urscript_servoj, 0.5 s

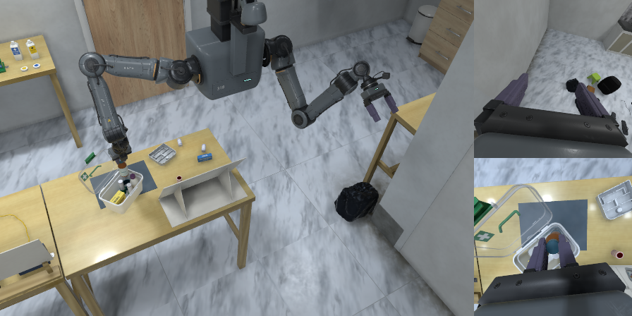R joints 52 118 -112 121 -52 -14 80, -16 -560 1017, -34 -5 -94, -15 99 0, 24. L joints 39 3 22 120 33 -102 131, 573 443 1402, 86 8 -50, 9 -100 0, 94. Torso joints 612. Base. Camera 1358 -691 2465, -58 33 -74, 46 89 3
servoj([0.9022, 2.0555, -1.9550, 2.1194, -0.9050, -0.2503, 1.3940]) # right
rq_move(189) # right
servoj([0.6802, 0.0539, 0.3852, 2.0958, 0.5749, -1.7764, 2.2794]) # left
rq_move(0) # left
set_torso([0.612])
set_base([0.000, 0.000, 0.0000])

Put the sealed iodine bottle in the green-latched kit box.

servoj([0.8987, 1.9164, -2.0711, 2.0192, -0.7761, -0.2695, 1.4117]) # right
rq_move(201) # right
set_base([0.000, 0.000, -0.0001])
